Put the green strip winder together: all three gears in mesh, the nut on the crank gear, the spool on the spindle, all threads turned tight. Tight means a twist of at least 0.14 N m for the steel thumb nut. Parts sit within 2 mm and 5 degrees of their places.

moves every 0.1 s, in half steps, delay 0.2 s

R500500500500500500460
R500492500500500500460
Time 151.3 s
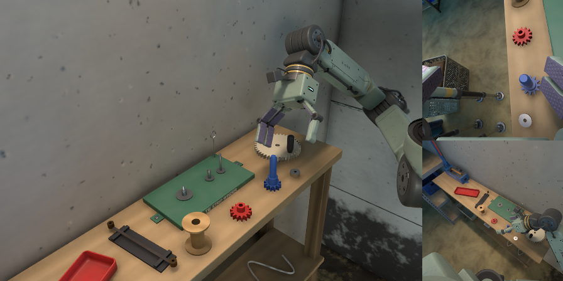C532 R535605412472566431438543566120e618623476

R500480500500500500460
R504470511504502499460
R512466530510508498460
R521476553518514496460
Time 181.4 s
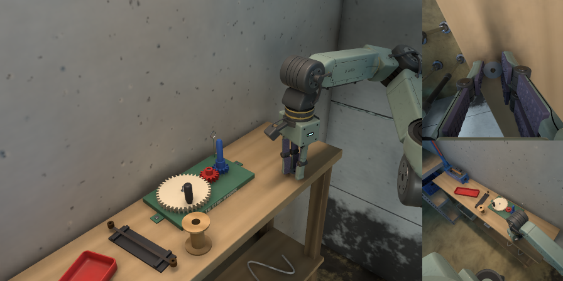C532 R545633427500600500457500591023e620591473

R500488500
R496476499
R481466496500492500500
R464464493500482500500
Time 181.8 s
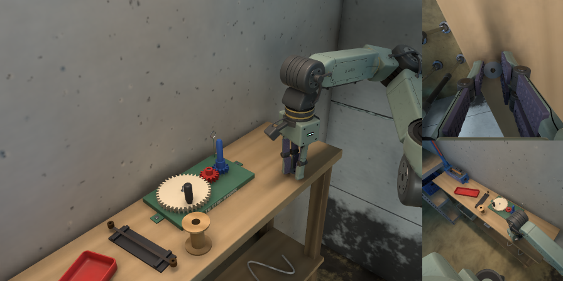C532 R545632427500600500457500590022e619590473

R451470488500472500500
R442478487500466500500
R438482486500462500500
R436486485500462500500
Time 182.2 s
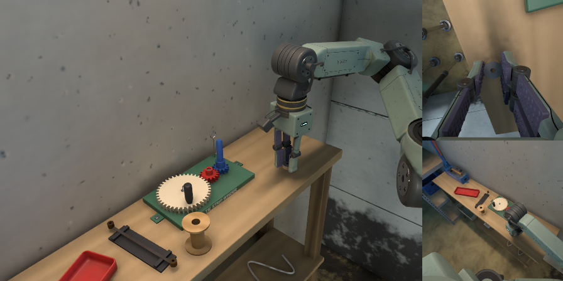C532 R537625424500600500445500583022e607587473

R436488485500460502500
R436490485500460502500e435488491
R436492485500460500500e444474485
R434494485500462500500e441478483
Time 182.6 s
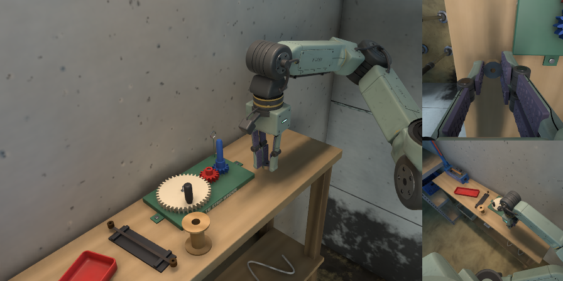C532 R524622421500600500424500565022e592586472

R434494485500462502500
R434492485500462502500
R436492485500462502500
R436494485500460502500
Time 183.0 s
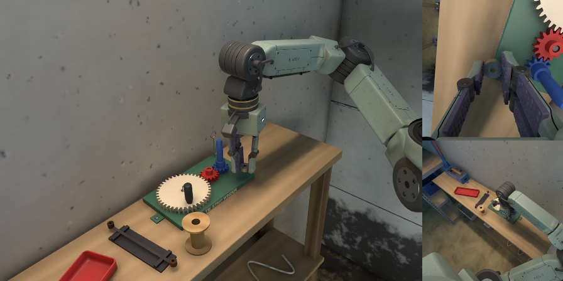C532 R510621418501600500409501541022e578583468

R436496485500460500500
R434494485500462500500
R434496485500462502500
R436498487500462502500
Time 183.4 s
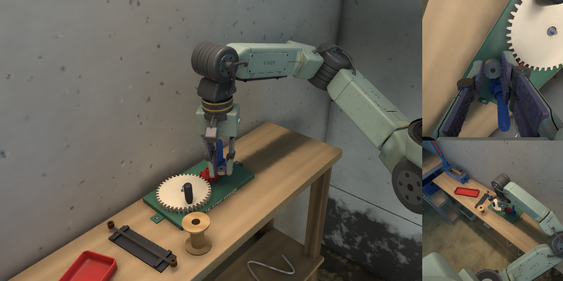C532 R497620414501600500401501514022e565585464

R442500487500466502500
R449502488500470500500
R459504490500476502500
R468506492500480502500e483494485
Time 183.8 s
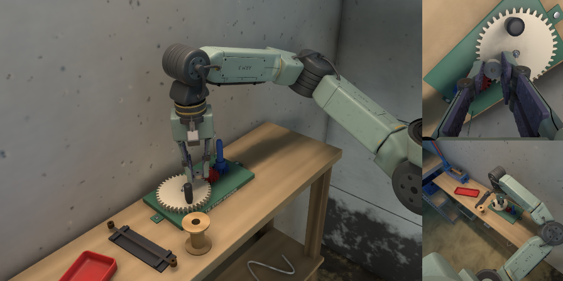C532 R484619411501600500401501489022e554586458

R480508494500486502500e494486489
R491508498500492500500e501484494
R496506499e504492499
hold
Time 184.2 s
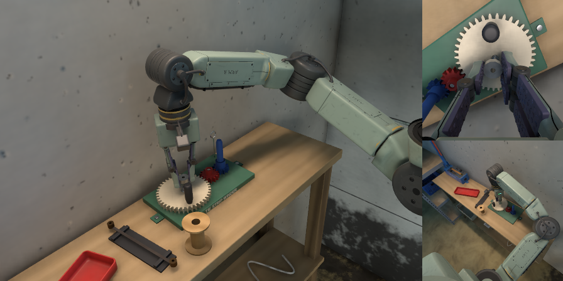C532 R478621409500600501403500476022e552584455

hold
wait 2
R502502500
R502504500
R500508500
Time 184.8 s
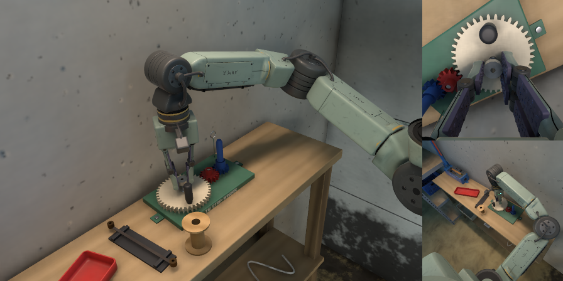C532 R478621409500600500403500475022e552584455

R500510500
R500512498
R500510500
R500508500
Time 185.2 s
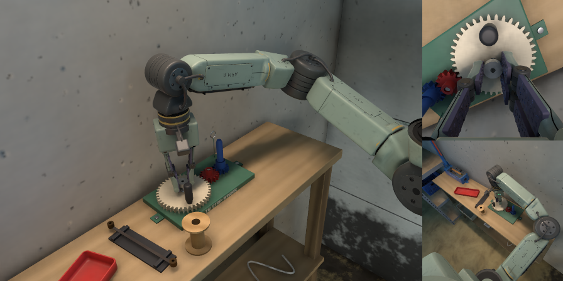C532 R478623409500600500403500475022e552585456

hold
R500504502
R500504500
R500504500
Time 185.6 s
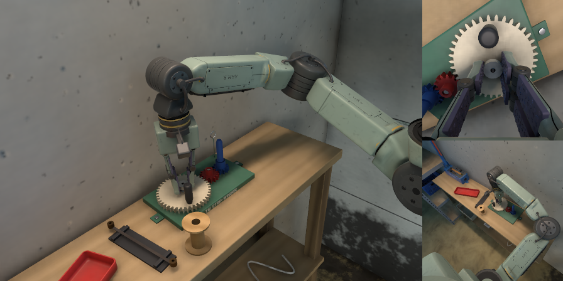C532 R478624409500600500403500475022e552586456

hold
R500500500
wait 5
R500500502500538500500
R500500502500578500500
R500500502500600500500
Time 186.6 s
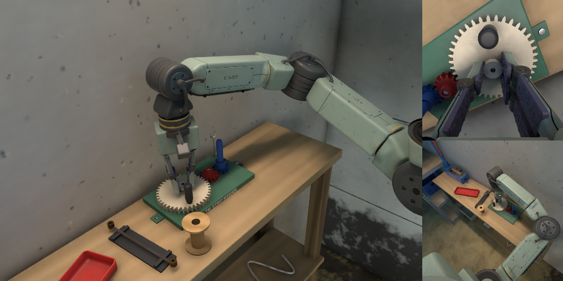C532 R478624409500600500403500477022e552585456

R500500500500600500500
R500500500500602500500
R500500502500600500500
R500500502500600500500e502494498
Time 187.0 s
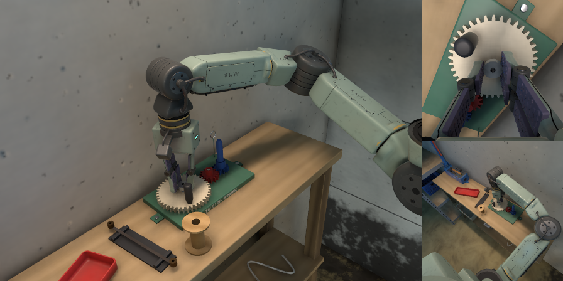C532 R478624409500600500410500543022e554580455

R500500502500602500500
R500500502500600500500e502496500
R500500502502600500500e498504502
R500500502500600500500
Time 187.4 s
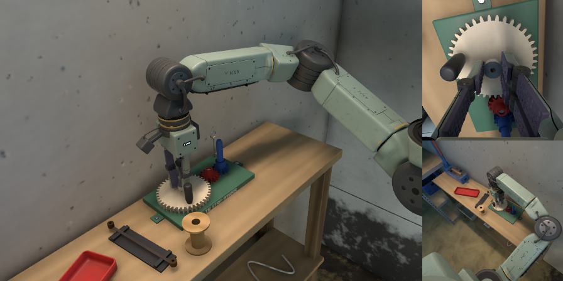C532 R478624409500600500460500592022e555578454

R502500502500592500500e496510503
R502500502502562500500
R502500502500520498510
R502500500500462500505
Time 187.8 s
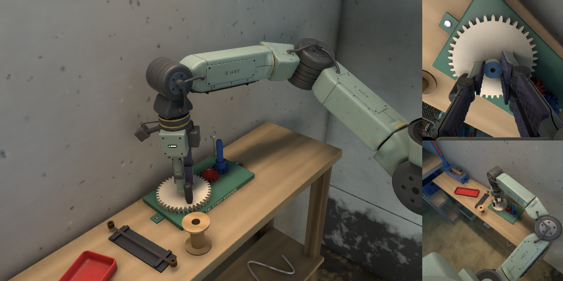C532 R478624409500600500525500597022e554579455

R500500500500418500500
R500500500502396500500e485534505
R500500500500392500500
R500500500500392500500
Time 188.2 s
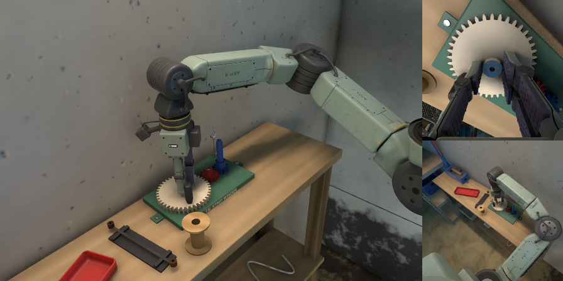C532 R478624409500600500494500600027e553583456

R500500500500392500500
R500500498500392500500e498498498
R500500500500390500500
R500500502502392500500
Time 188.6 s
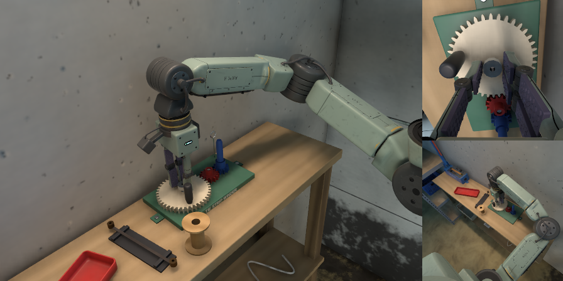C532 R478624409500600500426500567027e551588456

R500502500500394500500e500496498
R500502500500392500500
R500498500500394500500e498502500
R500500500500392500500e500494498
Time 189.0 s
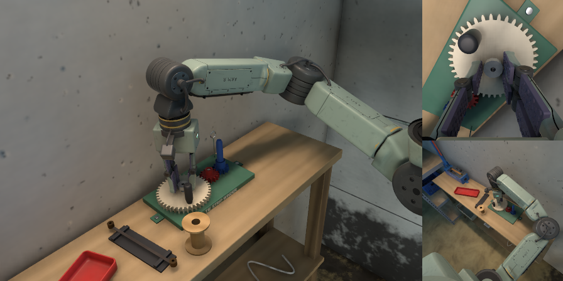C532 R478625409500600500401500489027e552587456

R500500500500394500500
R500500500500394500500e498506500
R500500500500394500500e502492498
R500500500502394500500
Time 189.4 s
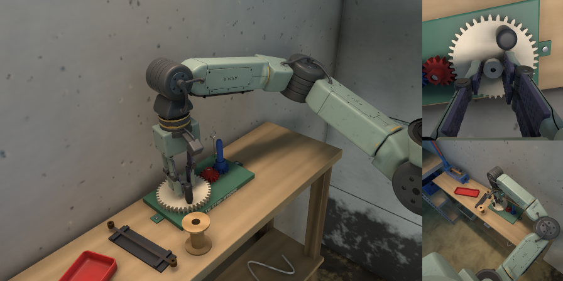C532 R478624409500600500429500429027e551588457

R500498500500402500500
R500500500500436500500
hold
hold
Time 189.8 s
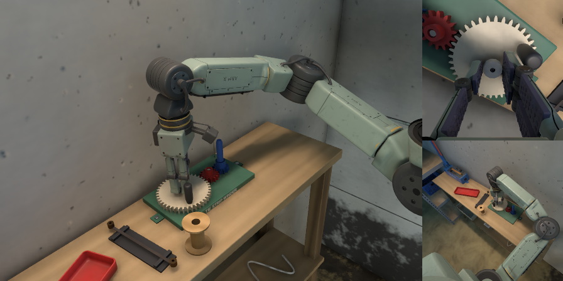C532 R478624409500600500493500400027e551589457

R498500500500500500500
R498500500500500500486
hold
hold
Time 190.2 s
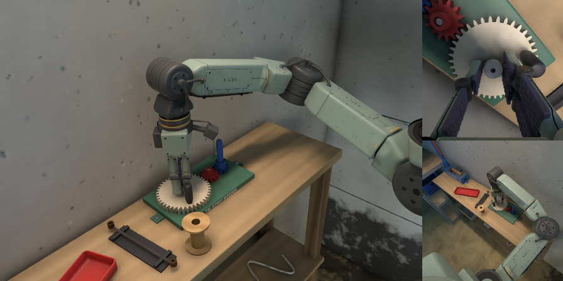C532 R478624409500600500498500400027e551589456

hold
hold
hold
hold
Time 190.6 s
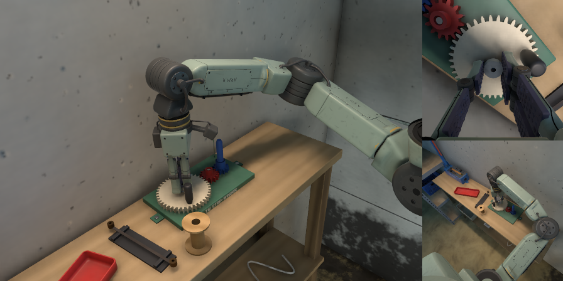C532 R478624409500600500498500400022e551589457

hold
R500500500500542500500e506484499
R500500500500584500500
R500500500500604500500
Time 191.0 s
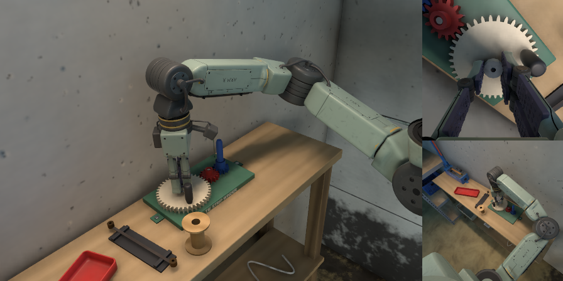C532 R478625409500600500488500401022e551588456

R500500500500606500500
R500500500500606500500
R500500500500606500500
R500500500500606500500
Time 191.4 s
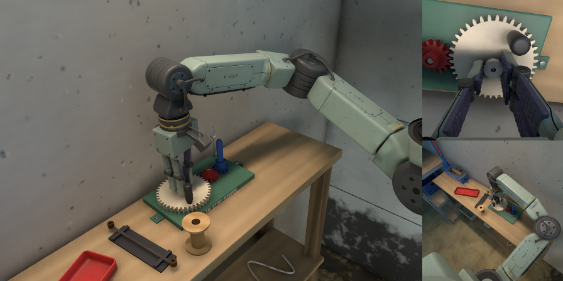C532 R478625409500600500424500435022e553583456

R500500500500608500500
R500500500500604500500e504492497
R500500500500606500500
R500500500500606500500e496508503
